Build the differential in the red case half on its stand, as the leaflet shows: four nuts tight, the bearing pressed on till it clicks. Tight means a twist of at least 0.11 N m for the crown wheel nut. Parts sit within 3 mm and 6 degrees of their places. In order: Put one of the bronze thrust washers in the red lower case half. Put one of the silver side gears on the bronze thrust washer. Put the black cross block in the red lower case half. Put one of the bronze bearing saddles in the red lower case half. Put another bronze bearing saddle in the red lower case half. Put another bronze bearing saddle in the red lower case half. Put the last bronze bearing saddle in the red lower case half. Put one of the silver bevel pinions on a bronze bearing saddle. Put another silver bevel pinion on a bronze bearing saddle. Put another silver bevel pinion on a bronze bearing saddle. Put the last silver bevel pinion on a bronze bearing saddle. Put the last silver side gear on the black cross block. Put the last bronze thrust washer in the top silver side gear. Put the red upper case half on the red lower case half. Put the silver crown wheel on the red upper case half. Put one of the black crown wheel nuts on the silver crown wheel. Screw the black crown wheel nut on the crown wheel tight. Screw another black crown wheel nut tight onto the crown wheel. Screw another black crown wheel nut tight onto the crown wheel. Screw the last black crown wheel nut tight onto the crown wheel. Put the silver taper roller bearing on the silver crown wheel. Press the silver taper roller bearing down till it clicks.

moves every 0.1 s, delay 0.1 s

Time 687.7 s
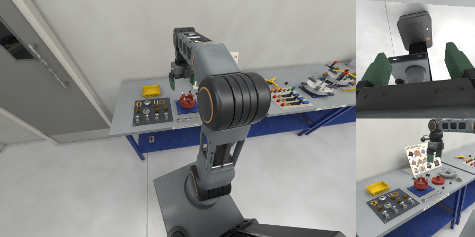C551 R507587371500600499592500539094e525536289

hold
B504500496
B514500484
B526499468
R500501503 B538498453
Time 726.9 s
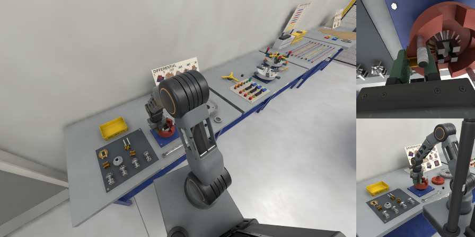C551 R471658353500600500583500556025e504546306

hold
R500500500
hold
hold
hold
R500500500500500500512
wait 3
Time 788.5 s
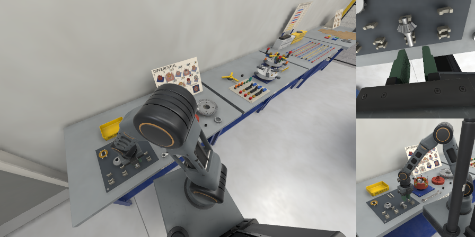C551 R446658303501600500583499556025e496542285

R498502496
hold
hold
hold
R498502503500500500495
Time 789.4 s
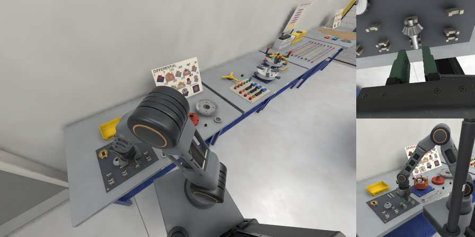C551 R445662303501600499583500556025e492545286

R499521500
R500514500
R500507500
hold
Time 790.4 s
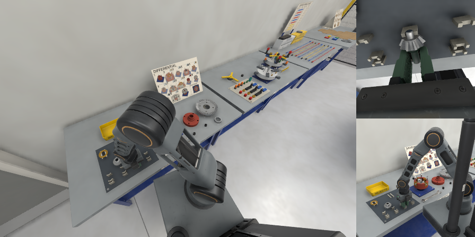C551 R444671303501600499583500556018e485549288

hold
R500500500
R500498500
R500494500
R500485501
R501475502500499500500
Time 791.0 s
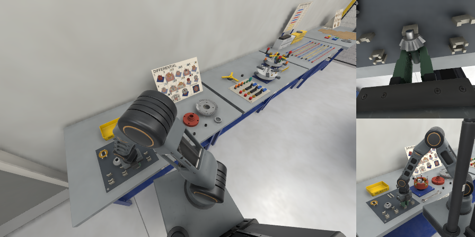C551 R444669303501600499583500556017e486548288

R505464506500496500500
R510457512500491500500
R518456524500483500500
R525458535501476500500
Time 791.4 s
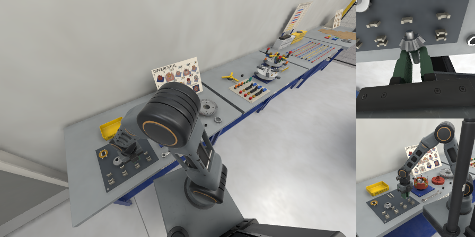C551 R447652307500600499576501565017e498542285

R531465542501472500500
R534474546501469499500
R535485548501467499500
R535494548501467499500
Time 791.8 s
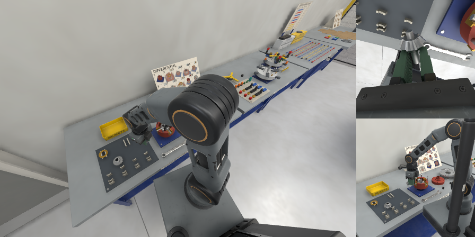C551 R461639326499600499541501591017e512537284

R536498548501468499500
R536500548501468499500
R535502547501467499500
R535503547500467500500
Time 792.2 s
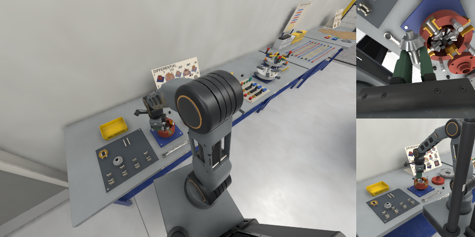C551 R476638346500600499493501600017e515538290

R533510544500470500500
R530517540501473499500
R522523530501479499500
R513525519501487500500
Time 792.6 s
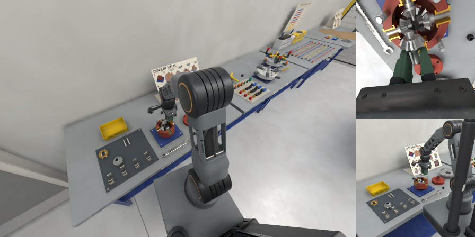C551 R489643364500600499451501587017e515541301

R506518509501494500500
R502510503
R501504500500499500500
hold
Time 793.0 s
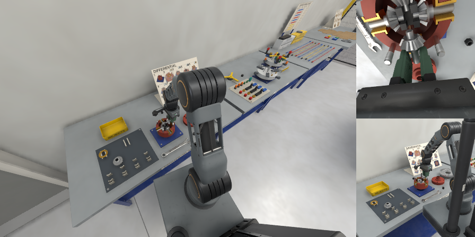C551 R492650368500600499444501583017e514545308

R500500500
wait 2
R500501500
R500502500
R500504500
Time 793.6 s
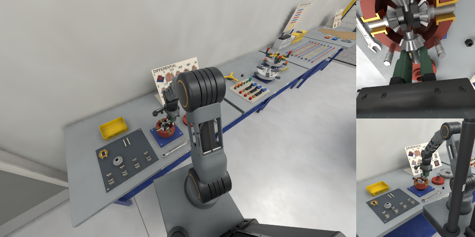C551 R492650368500600499444501583017e514545309

R500507499
R500508499
R500507500
R500505500
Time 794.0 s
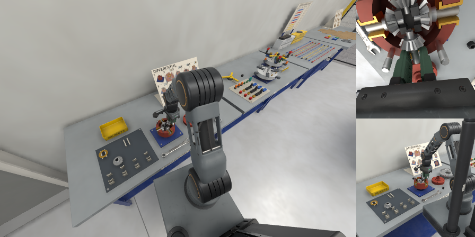C551 R492653367500600499444501583017e514546310

R500503500
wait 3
R500499500500500500511
hold
hold
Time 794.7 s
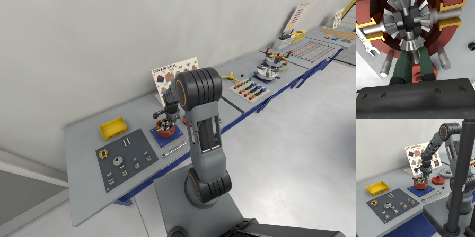C551 R492655367500600499444501583017e513546311

hold
R500500500
hold
R500499500
R500495500
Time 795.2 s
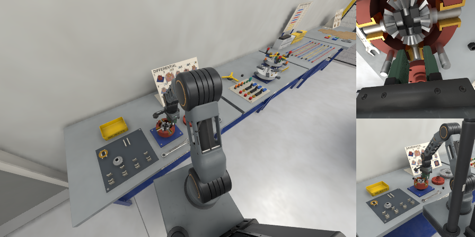C551 R492654368500600499444501583028e513546311

R499487500
R499478499
R493473495500502500500
R484474488500505500500
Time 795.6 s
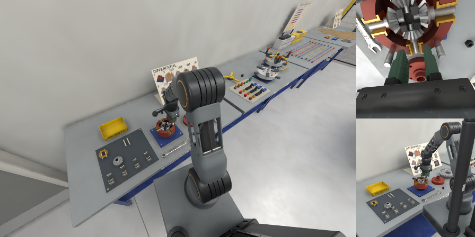C551 R492649367500600499444501583028e515544308

R474481480500507500500
R463491472500510501500
R456498467500512501500
R453503464499513500500
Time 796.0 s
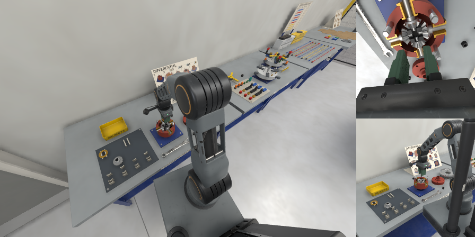C551 R480640359500600500453500588028e513541299

R452507464499513500500
R452511463500513501500
R452515463500513501500
R452519463499513501500
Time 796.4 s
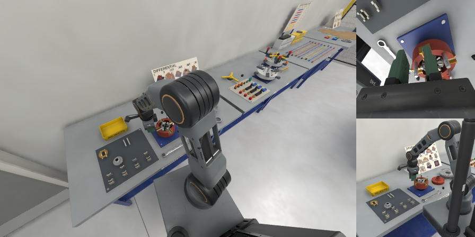C551 R460643343500600500472500596028e506541295

R452520464499514501500
R452520463500514500500
R453519464500513501500
R453520464500513501500
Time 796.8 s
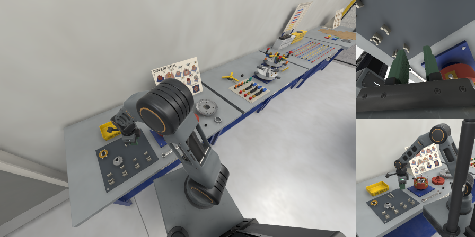C551 R439651327501600500492500600028e493546294

R457518467499512501500
R464515472499510501500
R474511480500507500500
R485507489500504500500
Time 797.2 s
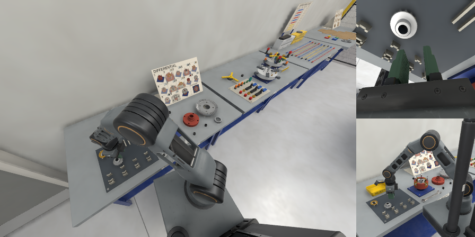C551 R420659312500600500510500599028e480554290

R494503496
hold
hold
R497503501500500500514
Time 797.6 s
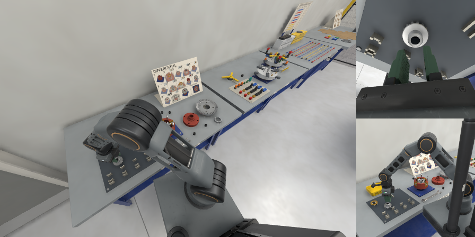C551 R416660309500600500514500599028e477556289

R494506502
R495512502
R496517501
R499520500
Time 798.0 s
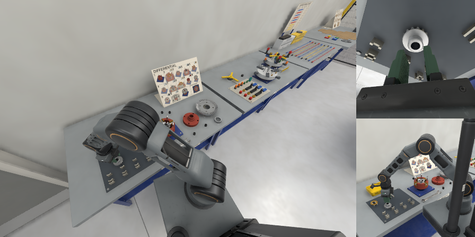C551 R414663310500600500514500599033e475558290

R500520500
R500514500
R500507500
R500502500
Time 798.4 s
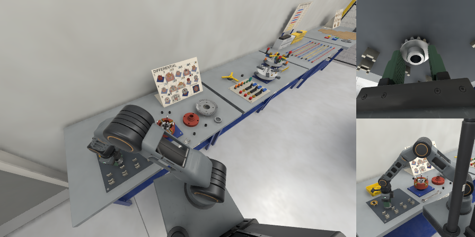C551 R414671310501600500514500599042e471562291

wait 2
R500500500500500500460
R500500500500500500460
R500500500500500500460
hold
R500500500500500500460
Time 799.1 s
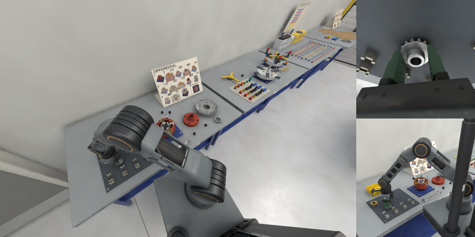C551 R414672310500600500514500599041e471563291

hold
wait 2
R500498500
R500496500
R501489501
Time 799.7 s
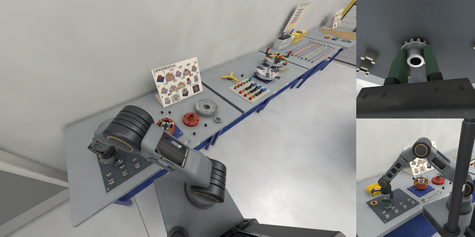C551 R414672310500600500514500599029e471563291

R501478501
R504466503500502500500
R510458507500504500500
R520455515500507500500
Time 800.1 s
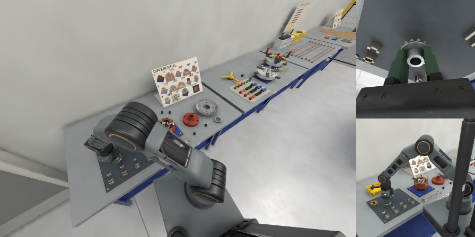C551 R415663310500600500515500599029e475558290

R531454524500511500500
R540459531500514500500
R546467534500516500500
R548478535500517500500
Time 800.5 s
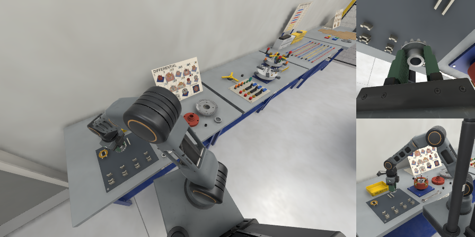C551 R425645318500600500527500596029e491546290

R548489536500517499500
R548496536500517499500
R548499536500517499500
R548499536500517499500
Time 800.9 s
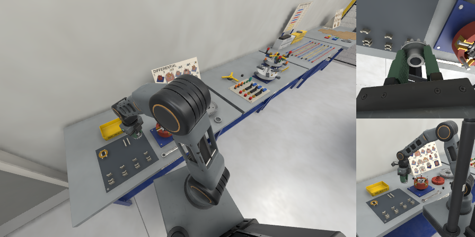C551 R448637336500600500554500584029e504541292

R548500536500517500500
R547502535500516500500
R544505533500515499500
R536512528501513499500
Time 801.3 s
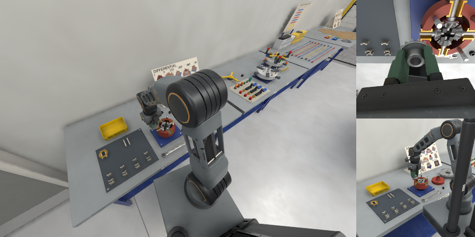C551 R467637349499600499571501570029e511540295

R525520519501509500500
R515520511500505500500
R506514505
R501506501
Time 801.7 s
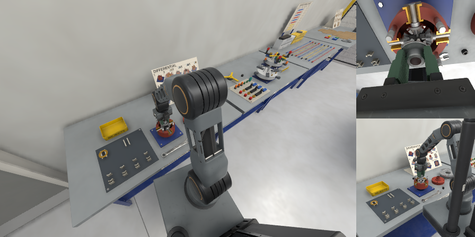C551 R481645360500600500582501557029e512542302

R500502499
R500500500
hold
hold
R500500500
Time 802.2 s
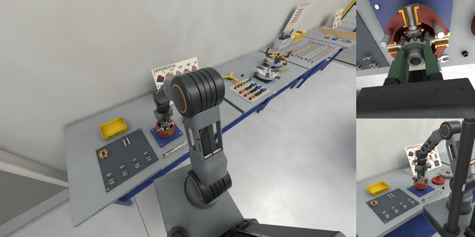C551 R481646360500600500582500557029e512543303

R500503501500501499500
R501505501
R500505500
R500505500
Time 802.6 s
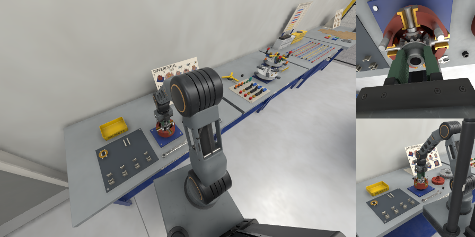C551 R481648360501600500583500556029e511543304

R500505500
R500504500
R501504500
R500503500
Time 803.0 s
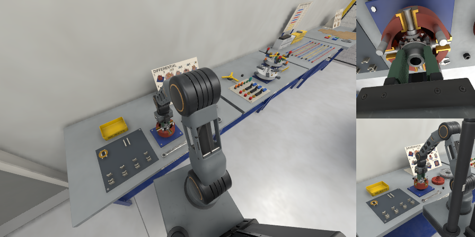C551 R481650360501600500583500556029e510544305

R500501500
R500499500
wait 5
R500500500500500500534
hold
hold
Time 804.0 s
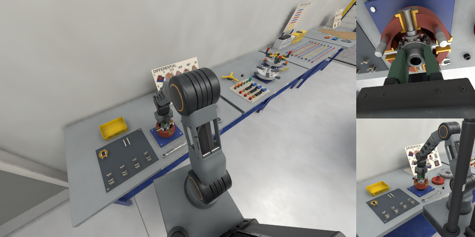C551 R481651360501600500583500556030e510544306

hold
hold
hold
hold
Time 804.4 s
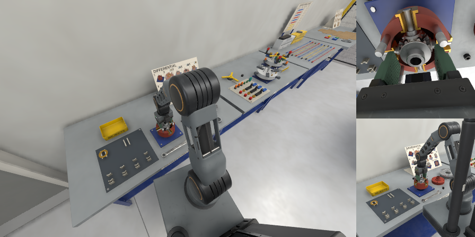C551 R481651360501600500583500556061e510544306

hold
R500499500
R500496500
R499490499
R497482498501499500500
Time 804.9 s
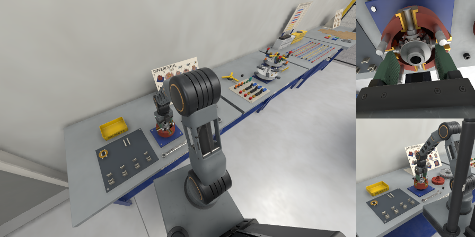C551 R481650360501600500583500556063e511544305

R491477496500498500500
R479481491500496500500
R466489486500493500500
R455495481500491500500
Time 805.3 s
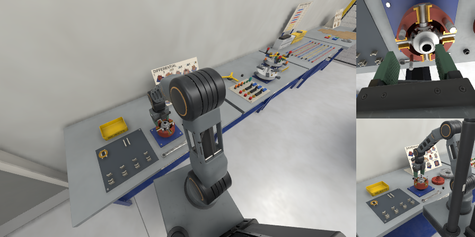C551 R474641357501600501580499560063e511542300

R448499477499490500500
R446502475499489501500
R445506476500489501500
R445511476500489501500
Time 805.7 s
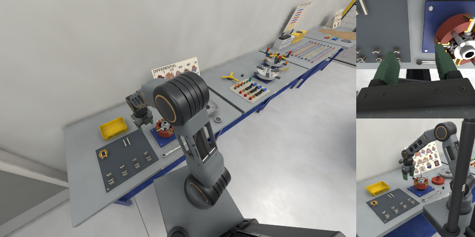C551 R452641347501600500569499572063e503543299

R445515475500489500500
R445518475500489500500
R444520475499488501500
R444520476499488501500
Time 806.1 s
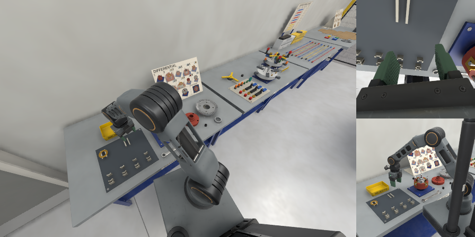C551 R430647338501600501558499581063e489550299

R445520476500489501500
R446520475500489501500
R448519477500490501500
R456517481500491501500
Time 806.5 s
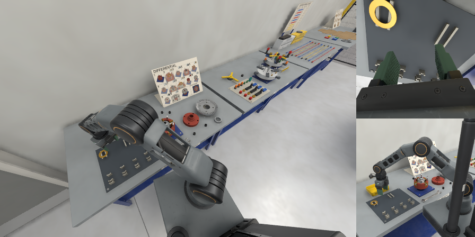C551 R403656326501600500541499591063e473563297

R467513485500493501500
R480508492500496501500
R490504497
hold
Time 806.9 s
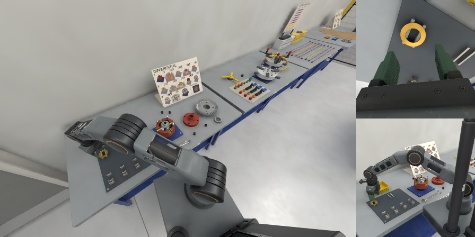C551 R390661320500600500533500594063e463575295

hold
R497502501499499500500
R494506502
R495514501500500500500
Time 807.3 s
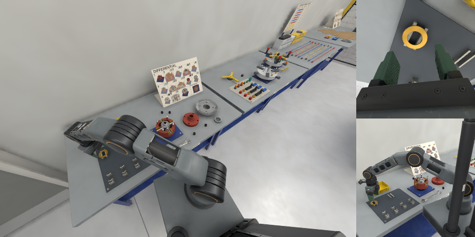C551 R389662320500600500532500595063e462577295

R498521500
R499523500
R500522501
R500515500
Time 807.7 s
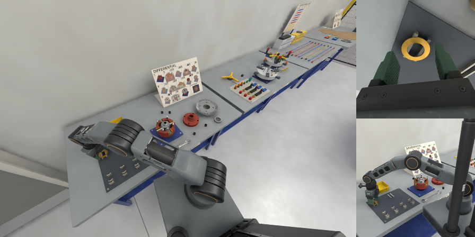C551 R388671321500600500532500595063e460583296

R500508500
hold
R500501500
hold
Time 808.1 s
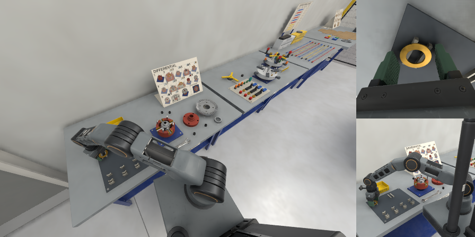C551 R388674321500600500532500595063e459585296

hold
R500500500500500500460
R500500500500500500460
R500500500500500500460
R500500500500500500460
R501500503500500500460
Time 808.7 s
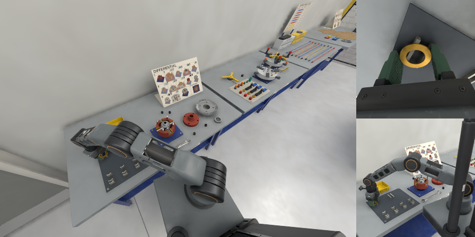C551 R388674320500600501533500595051e459585296

R501500501499500500490
R500499499500500500490
R500496500500500500490
R501489500
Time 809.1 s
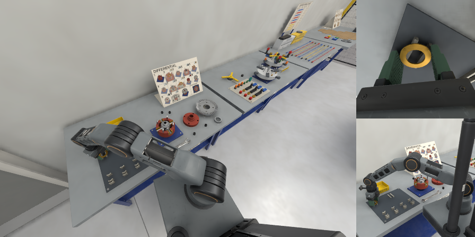C551 R388674321500600500533500595051e459585296

R502479501
R507469503500501500500
R516460507500503500500
R528456512500506499500
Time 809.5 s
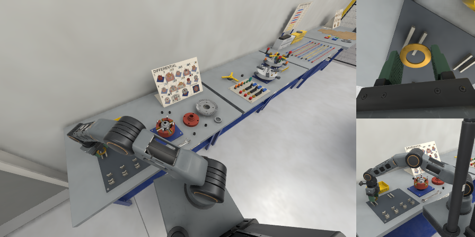C551 R390663322500600500534500594051e462579296

R540455518500508499500
R548460521499509500500
R553467523499510499500
R554478523500511499500
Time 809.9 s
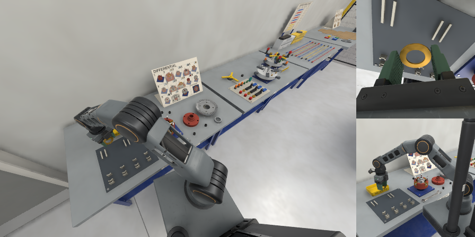C551 R408645329499600499545501589051e475560297

R554489523500511499500
R555496524500511499500
R555499524500511499500
R554500523500511499500
